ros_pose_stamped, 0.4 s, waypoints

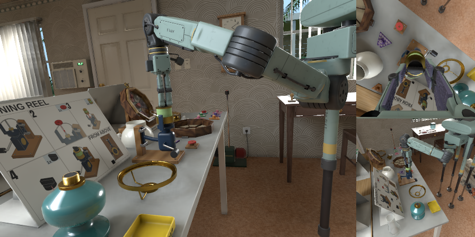R 729 -64 218, 0 0 -100, -33 95 0, 45. Camera 653 715 306, 4 -98 -20, -100 -2 -8
pose: {position: {x: 0.7295, y: -0.0636, z: 0.2176}, orientation: {x: -0.165, y: 0.986, z: 0.000, w: 0.000}}
gripper: {position: 0.0447}

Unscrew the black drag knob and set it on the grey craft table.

pose: {position: {x: 0.7292, y: -0.0636, z: 0.2174}, orientation: {x: -0.268, y: 0.963, z: 0.000, w: 0.000}}
gripper: {position: 0.0287}
